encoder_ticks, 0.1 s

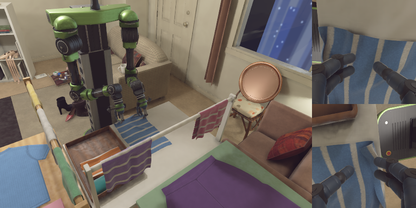R joints -31 -7 125 -20 -88 -148, 398 -65 60, -8 0 -100, -99 9 8, 31, tips 0 -25 146, 12 24 147, -12 23 147. L joints -24 -7 123 -16 -78 -158, 447 95 56, 2 0 -100, 100 1 2, 28, tips 0 23 145, 12 -22 147, -12 -22 146. Torso joints 551. Base. Camera 1385 -536 1004, -63 50 -59, 60 80 5
1691,1964,3472,1817,1043,359,31,0,-25,146,12,24,147,-12,23,147,1779,1968,3447,1863,1165,254,28,0,23,145,12,-22,147,-12,-22,146,551,0,0,2048

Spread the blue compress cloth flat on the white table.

1718,1995,3416,1860,1014,340,34,0,-26,146,12,25,147,-12,24,147,1797,2009,3371,1877,1191,246,28,0,23,145,12,-22,147,-12,-22,146,551,0,0,2048
